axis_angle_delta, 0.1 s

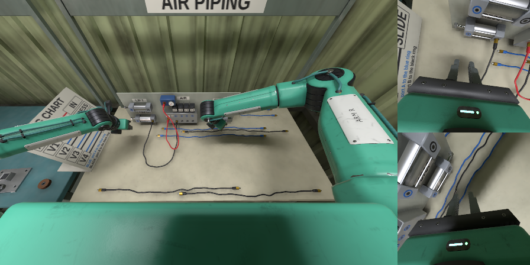R 604 -115 116, 33 -37 -87, -75 -66 0, 24. L 588 395 120, 50 -1 -87, -1 -100 0, 24. Base. Head 0 53. Camera 130 2 690, 60 0 -80, 0 -100 0

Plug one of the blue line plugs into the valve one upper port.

right position: 0.8 -5.7 -0.3; rotation: -0.05 0.00 -1.00 9.0
left position: 0.0 0.0 0.0; rotation: 0.79 0.47 0.39 0.1
base: 0.0 0.0 0.0
